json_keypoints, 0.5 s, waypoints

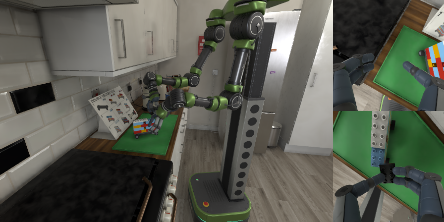R 563 60 1056, 8 8 -99, 50 -87 -3, 15, tips 0 -16 128, 12 17 131, -12 16 131. L 581 297 1059, 58 8 -81, 14 -99 0, 60, tips 0 39 137, 12 -38 138, -12 -38 138. Base. Camera 557 1092 1460, -8 -93 -35, -100 9 0
{"right": {"points": [552.9, 49.4, 1175.2, 554.0, 74.7, 1056.6, 571.5, 44.3, 1055.5], "thumb": [0.0, -15.7, 128.5], "index": [11.5, 16.6, 130.6], "middle": [-11.5, 16.3, 130.9]}, "left": {"points": [511.5, 287.0, 1156.5, 587.1, 257.6, 1059.5, 575.5, 336.4, 1059.3], "thumb": [0.0, 39.1, 137.2], "index": [11.5, -37.5, 138.3], "middle": [-11.5, -37.7, 138.4]}, "base": [0.0, 0.0, 0.000]}

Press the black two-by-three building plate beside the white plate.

{"right": {"points": [563.5, 86.7, 1167.1, 560.0, 102.1, 1047.7, 565.9, 82.4, 1046.7], "thumb": [0.0, -3.9, 120.8], "index": [11.5, 6.5, 125.6], "middle": [-11.5, 7.1, 126.7]}, "left": {"points": [511.2, 286.8, 1157.3, 586.7, 257.6, 1060.2, 575.2, 336.0, 1060.1], "thumb": [0.0, 38.6, 137.3], "index": [11.5, -37.4, 138.2], "middle": [-11.5, -37.5, 138.3]}, "base": [0.0, -0.1, 0.000]}
